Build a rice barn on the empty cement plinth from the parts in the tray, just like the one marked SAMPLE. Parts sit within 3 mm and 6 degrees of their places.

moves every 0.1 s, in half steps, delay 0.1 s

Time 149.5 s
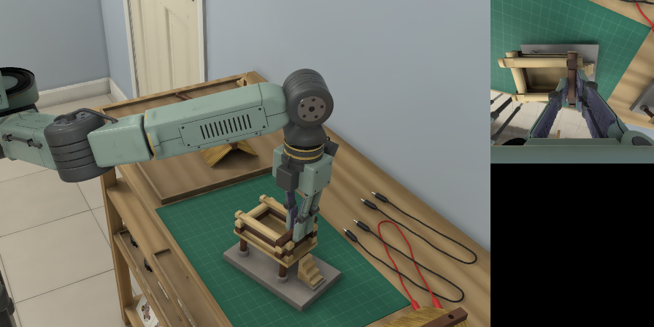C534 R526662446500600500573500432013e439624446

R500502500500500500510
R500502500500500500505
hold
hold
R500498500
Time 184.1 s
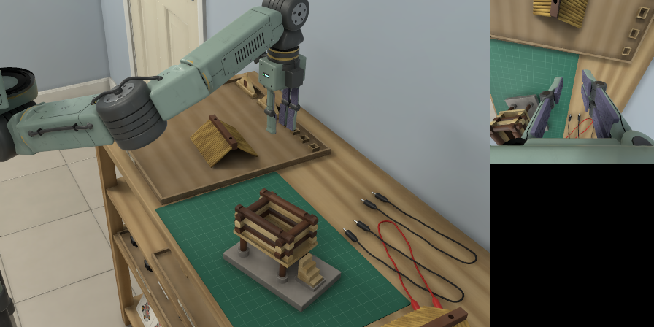C534 R521656525500600499579500562032e456621469

R496508612501508498500
R496508612500508500500
R498508613502508501500
R498508613503506499500
R498508611501508498500
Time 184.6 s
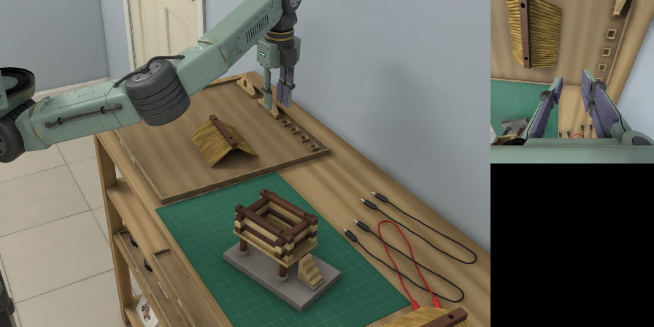C534 R521658555500600500583501556032e464621489

R496508610501508498500
R497510615501508498500
R498512611500508500500
R498514606500506500500
R499520590501506498500
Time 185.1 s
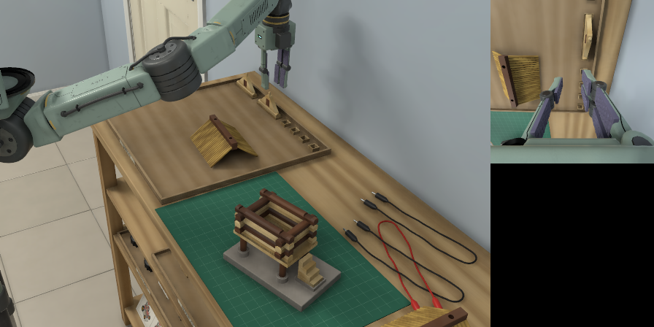C534 R520660585499600499587501549032e467622516

R498528571
R501528544503504499500
R502524521
R500516506
R500508500
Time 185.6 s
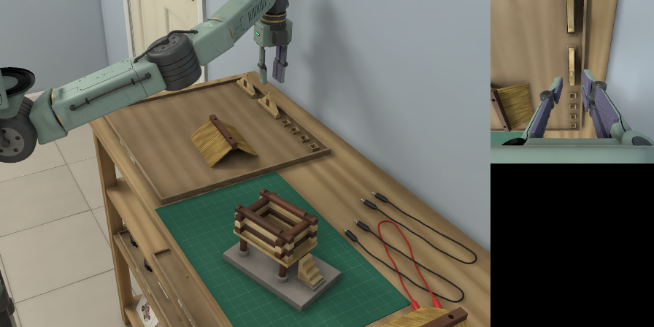C534 R520666601500600500589500546032e466626531

hold
hold
hold
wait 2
R499500497
hold
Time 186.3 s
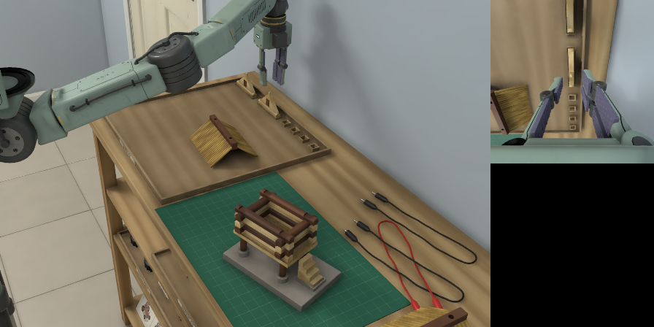C534 R520667601500600500589500546032e466627531

hold
hold
R499522502498498499500
R499546504498496499500
R499562504
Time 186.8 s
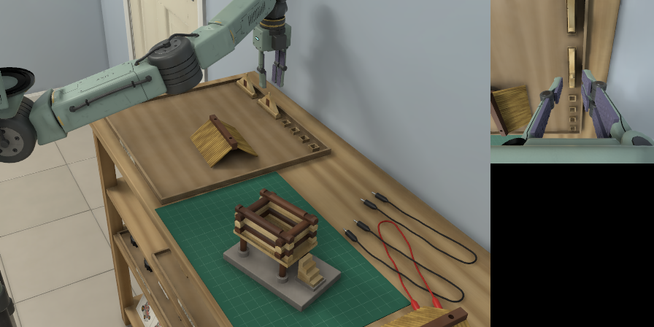C534 R519670601500600500588500547032e467627530

R500560500
R500548500
R500532500
R500518500
R501508498
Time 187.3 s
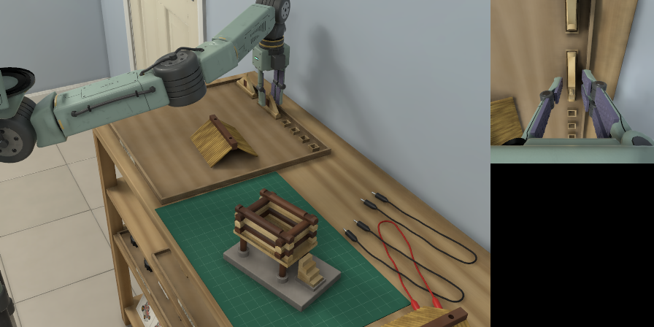C534 R519683601500600499588500548032e469633527

hold
hold
R500500500500500500468
hold
hold
hold
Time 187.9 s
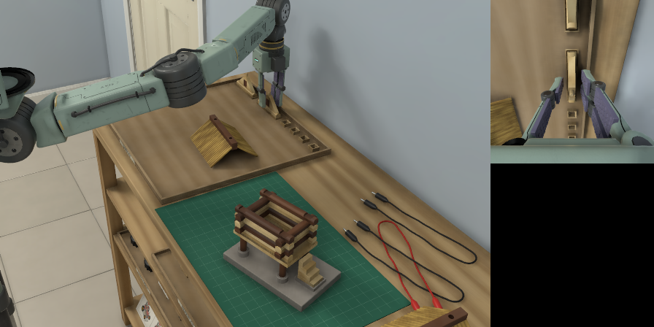C534 R519684601500600500588500547027e469634527

hold
hold
hold
hold
hold
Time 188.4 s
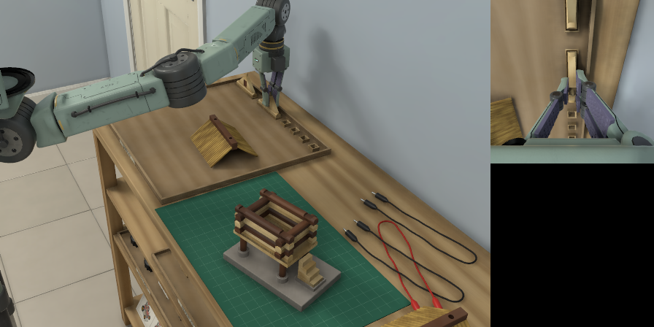C534 R519684601500600500588500547009e469634527

hold
hold
hold
R500486500
R500470494
R500452473500508500500
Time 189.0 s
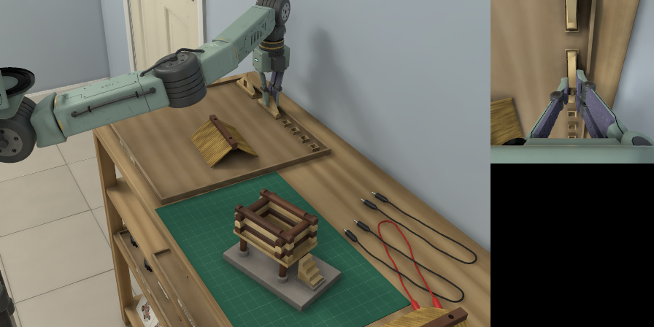C534 R519683601500600500588500547009e469634527

R502444448500516500500
R503446423502520501500
R503454404499524502500
R505462390499526502500
R504470388499526502500
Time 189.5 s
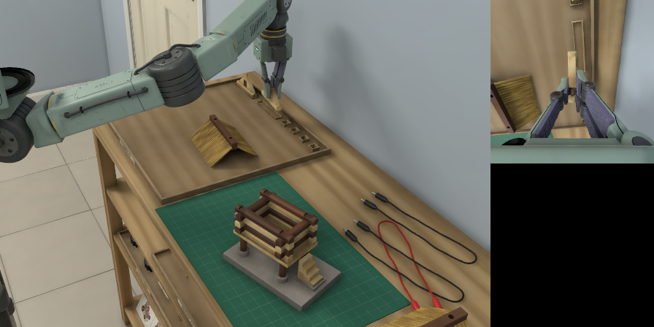C534 R520670586501600500594499535009e469626513

R505476386499526502500
R504478388499524502500
R506480389499524502500
R505482386499526502500
R504482388500526500500
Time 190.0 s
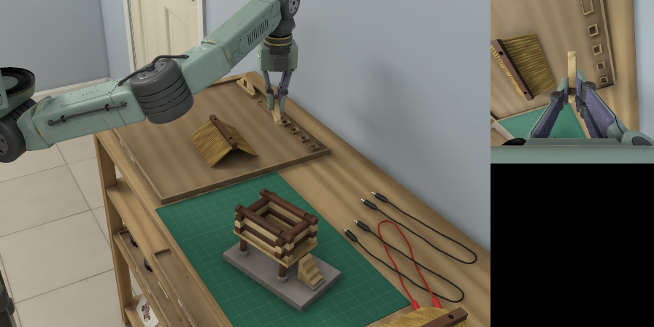C534 R521663556500600500599500512009e464622488

R506480389500526500500
R506480389499526502500
R504482388499526502500
R504482388498524499500e461484446
R504482388498524499500
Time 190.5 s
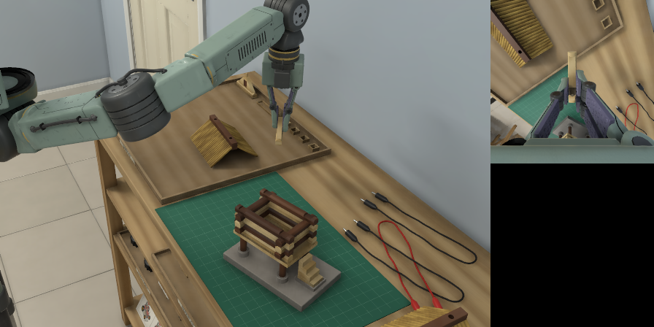C534 R522658526500600501599500488009e456619469

R504480388500526500500
R505482390500524500500
R506482389499524502500
R506480389499526502500
R504480388498526499500
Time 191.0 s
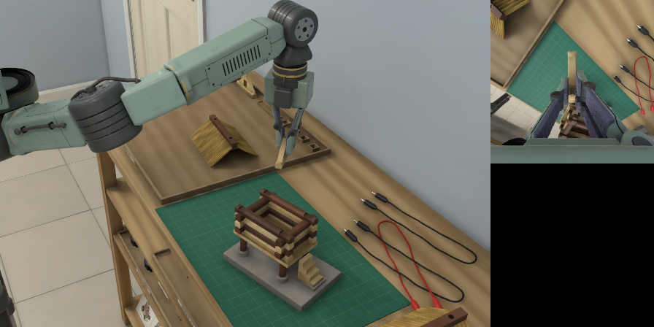C534 R524653496500600501594500466009e446617457

R504482388498526499500
R504482388498524499500
R506482389498524499500
R505486390498526499500
R505492399500524500500
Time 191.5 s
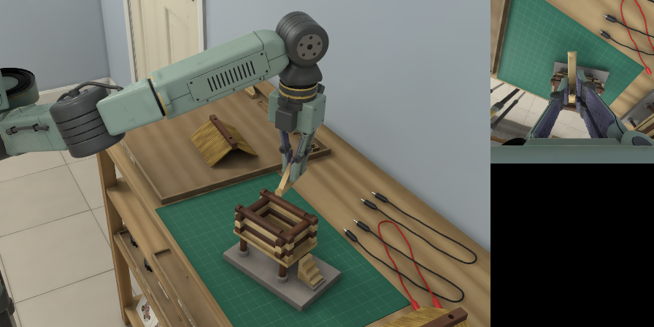C534 R525648466500600500583500445009e441616452

R504504415498518499500
R504514436498514499500
R503520465498508499500
R502518486
R501512498
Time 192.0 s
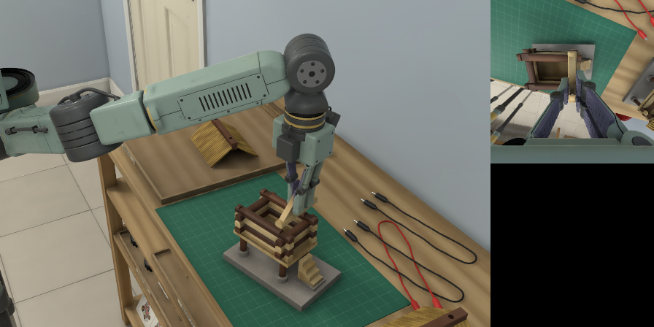C534 R526649446500600500574500432009e441618451

hold
hold
hold
R500508500
R502518501
R502520501
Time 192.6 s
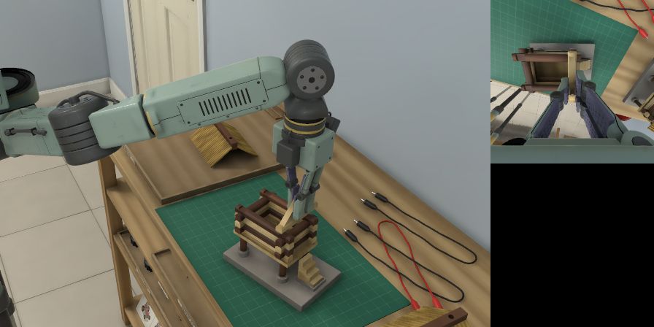C534 R526651446500600500574500432009e440619450

R502516501
R500512500
R500510500
hold
hold
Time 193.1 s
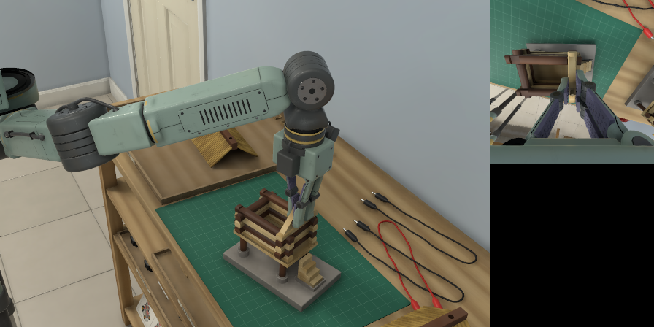C534 R526655446500600500574500432009e440620448

R500502500500500500523
hold
R500502500
hold
hold
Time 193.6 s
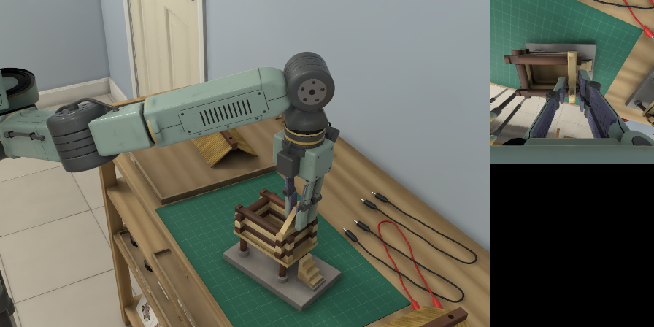C534 R526656446500600500574500432023e440621448

hold
R500492500
R500478500
R499458502
R499438504
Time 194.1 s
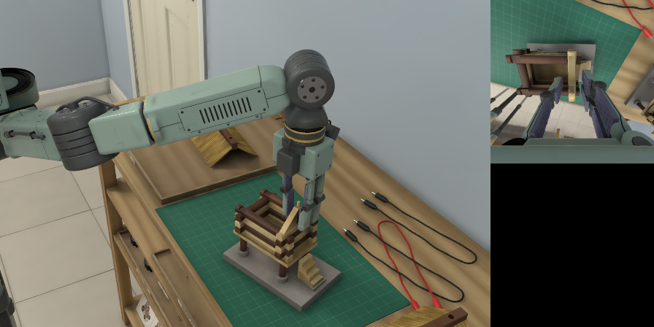C534 R526654446500600500574500432032e440620449

R498438518500498500500
R496456541500494500500
R491478567500488500500e496494501
R489492593500482500500e496504492
R486502609500478500500e500506494
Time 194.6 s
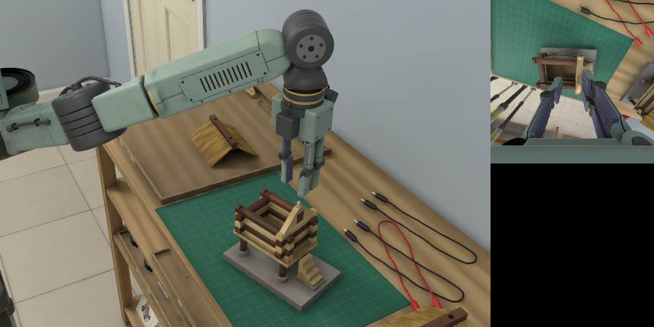C534 R525641454501600500577500436032e441614454

R485510613500478500500
R486514615500478500500
R487514613501478503500
R486514615501478503500
R487514613502478501500
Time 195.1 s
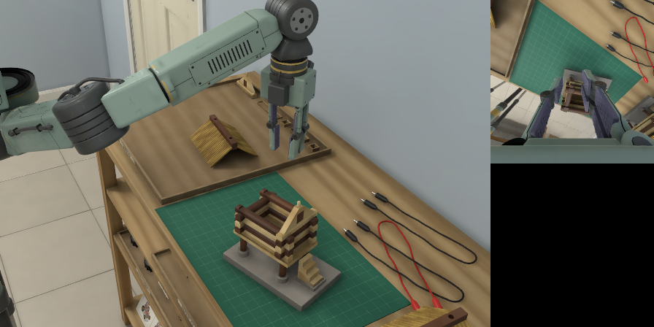C534 R521643484501600499588499453032e443615455

R486514615502478501500
R485514613502478501500
R487514613502478501500
R486514615502478501500
R485514613500478500500
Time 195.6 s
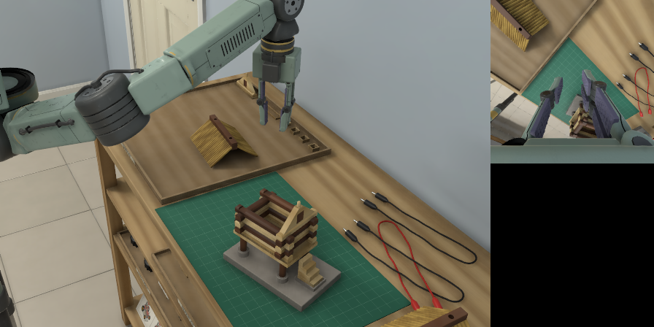C534 R518647515501600500596499472032e450616463

R485514615500476500500
R488514611502478501500
R488514611502478501500
R488514611500478500500
R486514615500478500500
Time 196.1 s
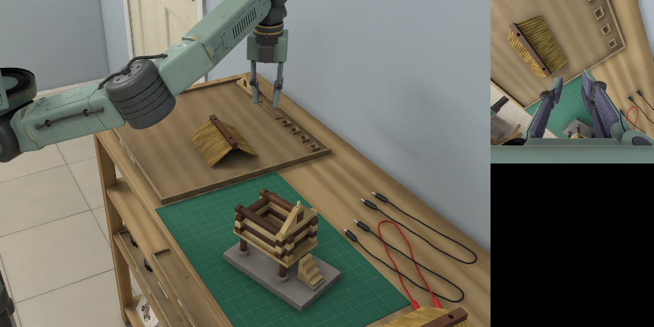C534 R514651545500600500600500492032e459617479

R485514615503478499500
R486514611503478499500
R486514615500478500500
R486514617500478500500
R486514615501478498500
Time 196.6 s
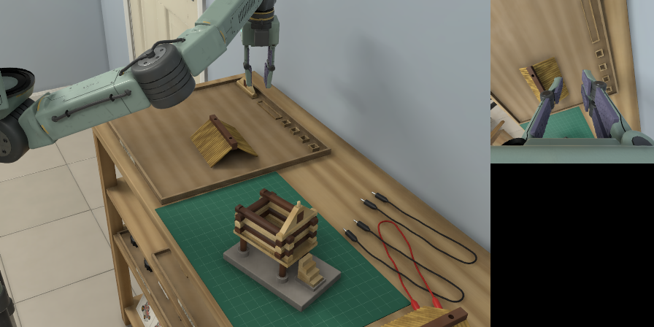C534 R510654575500600500599500513032e465619502

R487514613503478499500
R487514613503478499500e490502604
R487514613501478498500
R486514609501478498500
R487520607501478498500
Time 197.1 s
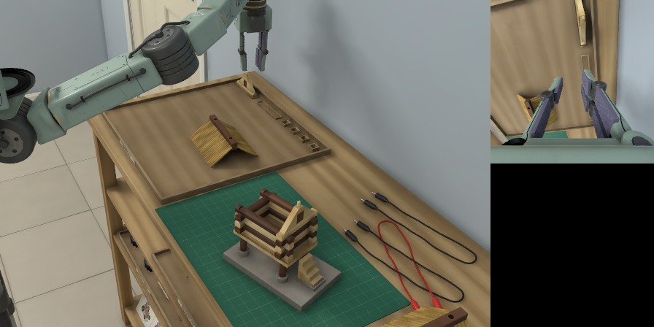C534 R507658606500600500595501533032e464621530

R489528595501480498500
R490530577501484498500
R497530549503490499500
R502526521
R502518507
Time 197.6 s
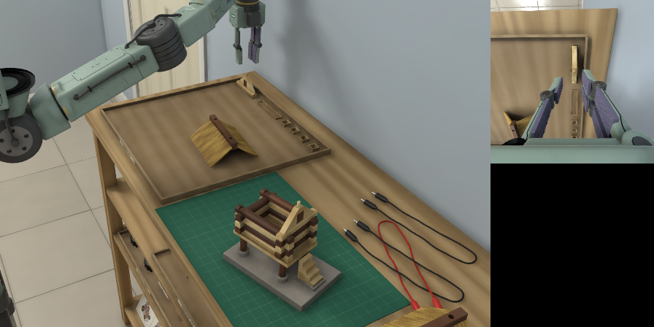C534 R503665628500600500588501547032e456627555

hold
R500502500500498500500
hold
R500500500500500500500
R500512500
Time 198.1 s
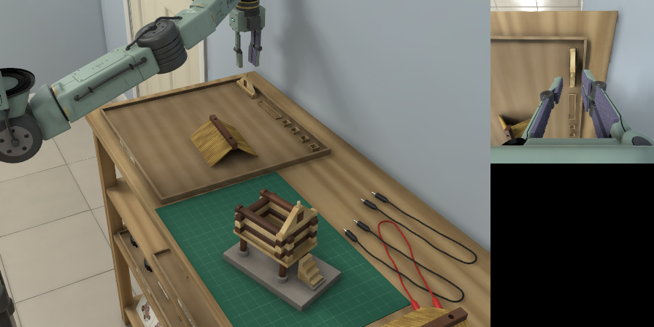C534 R504668629500600500588500548032e456628555

R500532500
R502552501
R501562503
R499554502
R500540500
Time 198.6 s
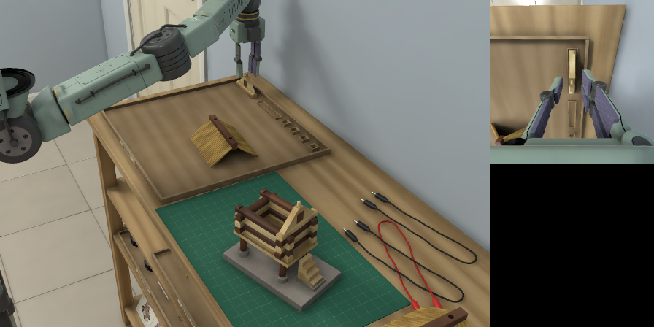C534 R504677629500600500588500548032e459632552

R500522500
R500512500
hold
R501502498
R500500500500498500468
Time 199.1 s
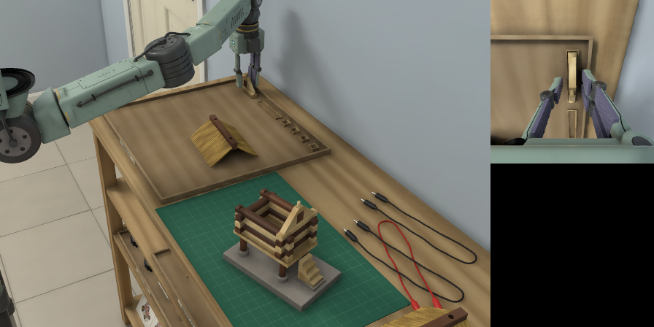C534 R504683629500600500588500548032e461635551

R500500500
hold
hold
hold
hold
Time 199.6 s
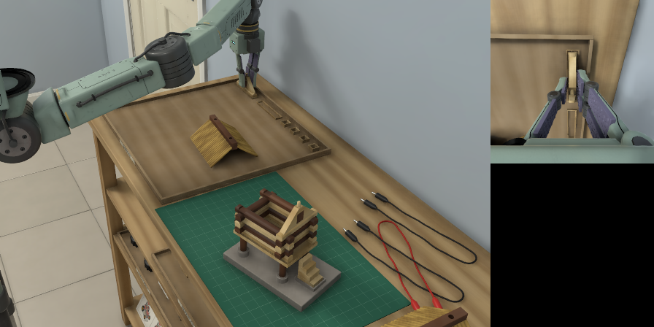C534 R504683629500600500587500549011e461635551

hold
hold
hold
hold
hold
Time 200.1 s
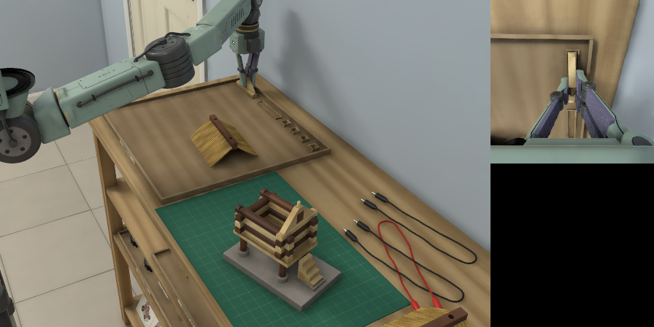C534 R504683629500600500587500549009e461635551

hold
R501488498
R501474492500502500500
R500460466500508500500
R502456440500514500500
R504460413500520500500
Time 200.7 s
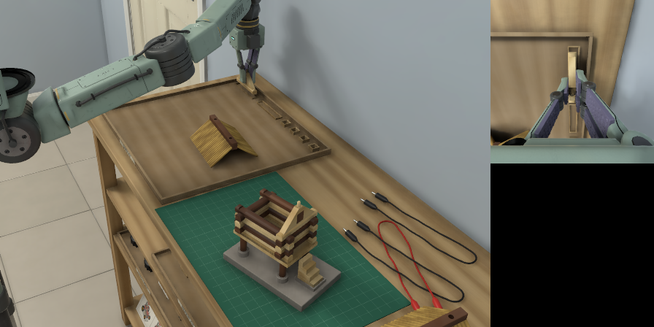C534 R504679627500600500589500547009e462632548

R503468398499522502500
R503474392499522502500
R502476387499524502500
R502478387499526502500
R503478385499524504500
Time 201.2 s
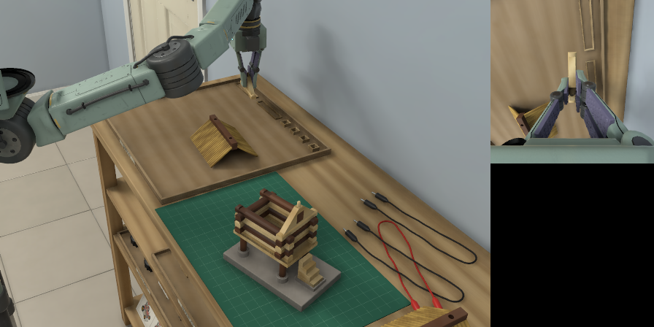C534 R505670601501600500596499529009e468625519

R504480388499524504500
R504480388499524502500
R502480389499524502500
R502478389499524502500
R504480388497524501500
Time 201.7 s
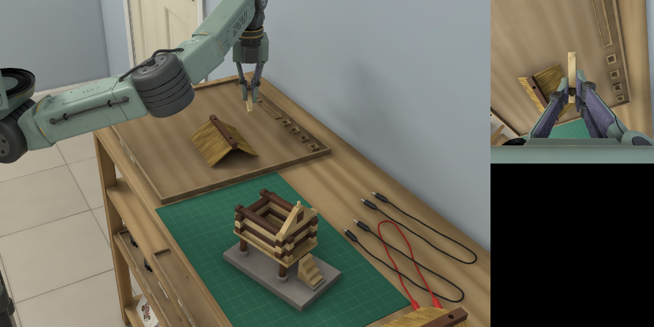C534 R505665571501600501600499507009e464620492

R505480386497524501500
R504480388499524502500
R503478392500524500500
R504480388500524500500
R502480389499524502500
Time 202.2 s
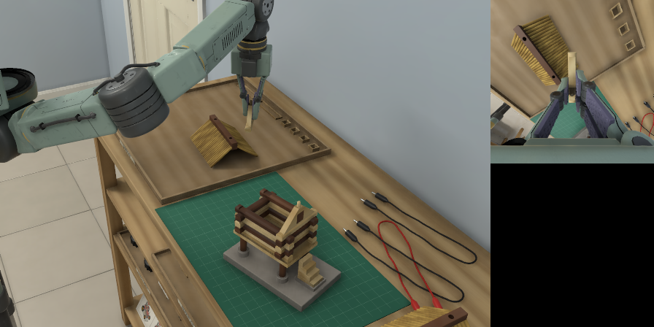C534 R506659541501600500599499485009e455617469

R502480387499524502500
R504478390498524499500
R504478388498524499500
R504480390499524502500
R505480392499524502500e462506461
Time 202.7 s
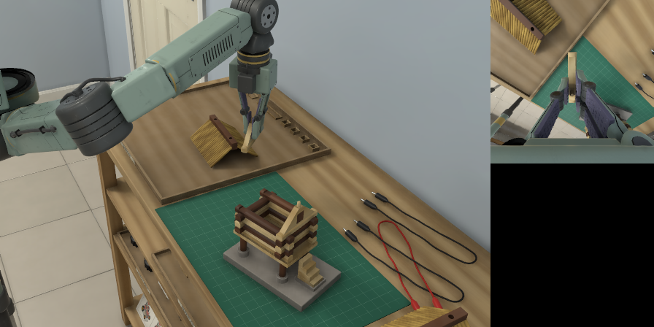C534 R507653511501600500593499463009e442616453

R504480390498524499500
R504480388498524499500e467512464
R504482390500522500500e472512470
R505486392500522500500
R502492400497522501500
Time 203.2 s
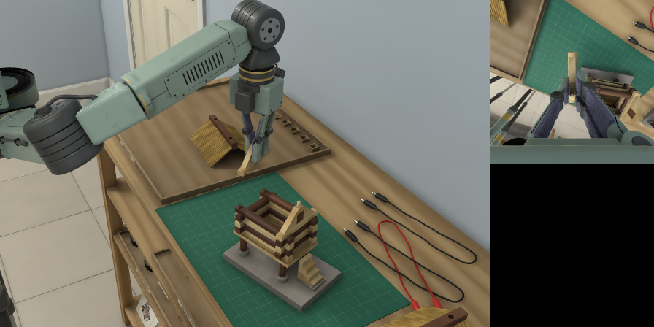C534 R508648482501600501583500444009e432618443

R501502418497518501500
R501512437498514499500e479496487
R501518465e484498491
R500518485e492502493
R501512498
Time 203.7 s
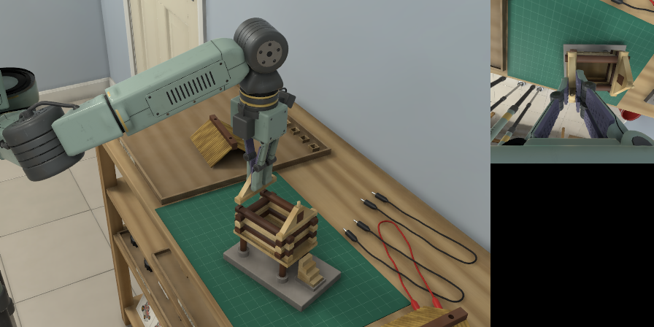C534 R509649462500600500574500432009e427618439

hold
hold
hold
R501508503500502500500
R501516503
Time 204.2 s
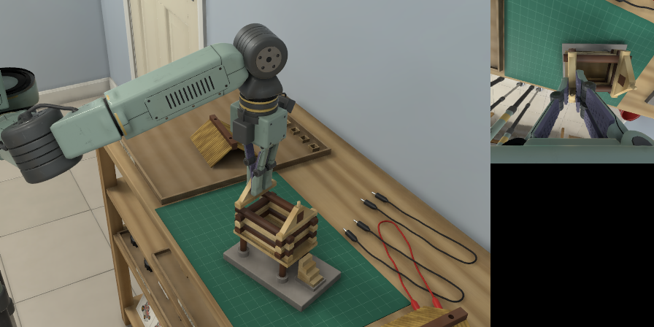C534 R509651462500600500574499432009e426619439

R502520501
R501518498
R498514499
R500508500
R500504500
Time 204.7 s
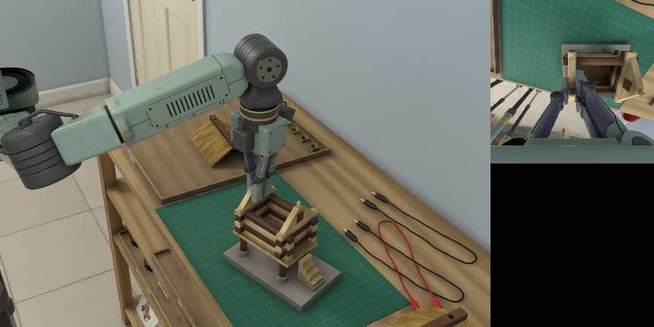C534 R509655462501600500573499432009e426621438

hold
hold
R500504500500500500523
hold
hold
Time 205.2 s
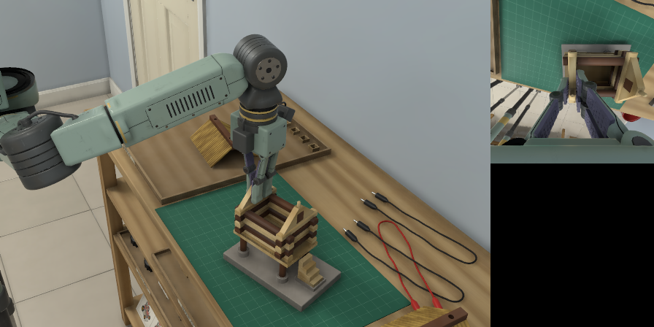C534 R509656462501600500573499432013e426621438

hold
hold
hold
R500496500
R500482500
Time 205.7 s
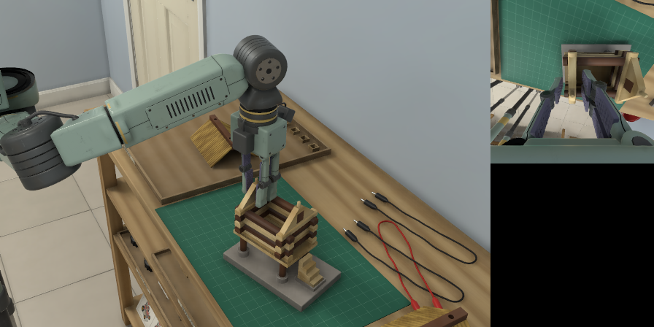C534 R509656462501600500573499432032e426621438

R500464500
R499442502e512484516
R499432508500496500500e521490519
R495442528500490500500e522492517
R490462551500482500500e521498513
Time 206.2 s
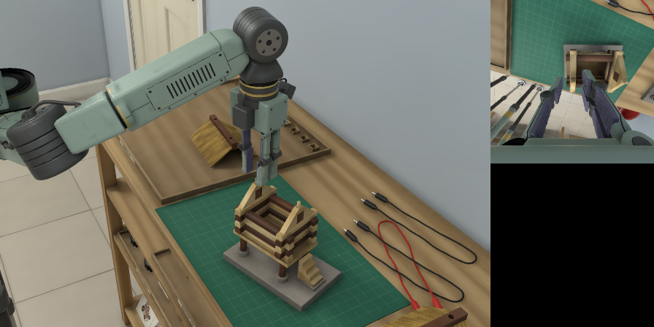C534 R509643464501600500575499433032e428618441

R483484581500472500500e517498512
R479504600499464502500e513494512
R478516608499460502500
R478522610500460500500e520498517
R478528608502462501500e521498519
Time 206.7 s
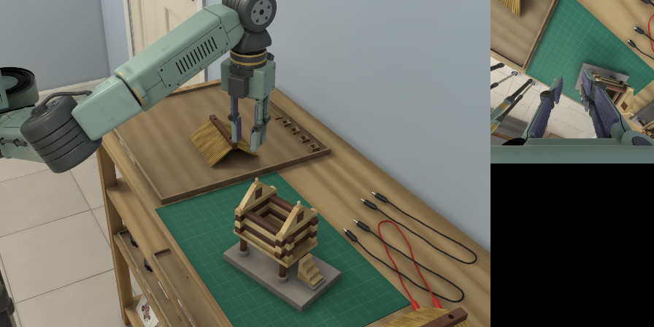C534 R504642487500600499591499458032e433617444

R478532608502462501500e529502522
R478532608502460501500
R477534604502460501500
R477534604502462501500
R478534608501462503500
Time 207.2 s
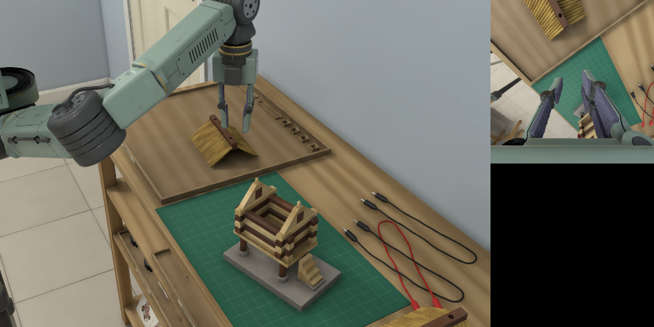C534 R498650516501600500600499493032e441618450

R478534608500460500500
R477534604500460500500
R478538602502462501500
R481540593502466501500
R486540571502472501500
